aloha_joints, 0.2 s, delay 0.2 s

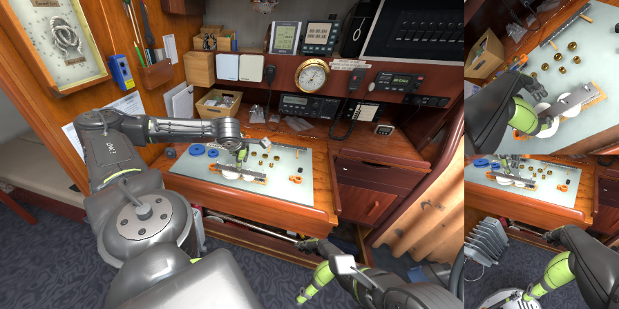R joints 24 -6 -44 119 -146 101 -145, 281 141 64, -42 30 -86, 73 67 -12, 96, tips 15 -12 123, 21 106 124, 4 106 125, -13 107 122, -28 104 102. L joints 87 102 -96 123 50 -68 72, 359 511 72, 0 1 -100, -74 -67 0, 35, tips 15 -22 124, 24 -72 125, 7 -72 125, -10 -40 64, -22 -39 59. Torso joints 350. Base. Head 59 38. Camera 63 78 530, 40 67 -62, 86 -51 0
[1.522, 1.777, -1.671, 2.142, 0.874, -1.194, 1.260, 0.37, 0.015, -0.022, 0.124, 0.024, -0.072, 0.125, 0.007, -0.072, 0.125, -0.010, -0.040, 0.064, -0.022, -0.039, 0.059, 0.412, -0.113, -0.770, 2.084, -2.555, 1.755, -2.531, 1.00, 0.015, -0.012, 0.123, 0.021, 0.106, 0.124, 0.004, 0.106, 0.125, -0.013, 0.107, 0.122, -0.028, 0.104, 0.102, 0.350, 0.000, 0.000, 0.000, 1.037, 0.672]

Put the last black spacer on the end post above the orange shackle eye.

[1.533, 1.509, -1.581, 2.008, 0.919, -1.341, 1.314, 0.32, 0.015, -0.026, 0.124, 0.024, -0.069, 0.125, 0.007, -0.069, 0.125, -0.010, -0.041, 0.066, -0.021, -0.039, 0.059, 0.412, -0.113, -0.771, 2.084, -2.555, 1.755, -2.531, 1.00, 0.015, -0.012, 0.123, 0.021, 0.106, 0.124, 0.004, 0.106, 0.125, -0.013, 0.107, 0.122, -0.028, 0.104, 0.102, 0.350, 0.000, 0.000, 0.000, 1.037, 0.671]
